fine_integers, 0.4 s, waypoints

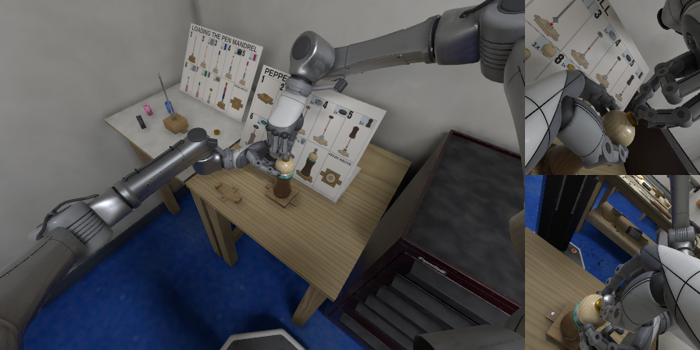R 569 -116 196, 0 -1 -100, -74 67 -1, 6, tips 16 37 134, 26 64 136, 6 55 133, -11 43 66. L 572 -114 144, -67 -75 -2, -75 67 0, 47, tips 13 -18 134, 26 -81 135, 7 -82 135, -11 -47 60. Base. Camera 134 -9 624, 64 -7 -76, -11 -99 0
56920,-11614,19580,12711,-28715,199,642,1636,3708,13380,2616,6412,13552,586,5528,13281,-1051,4341,6612,57194,-11449,14353,6684,-14915,6523,4683,1328,-1823,13384,2571,-8094,13546,703,-8158,13484,-1073,-4677,6025,0,0,0

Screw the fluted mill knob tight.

56946,-11627,19596,1153,-31379,15,0,1911,6419,12261,2301,4726,12858,592,5140,13086,-1050,4441,6224,57297,-11456,14366,6714,-14902,6523,3219,1475,-4103,12992,2471,-7171,13441,620,-7049,13166,-1072,-4684,6024,-6,-9,1
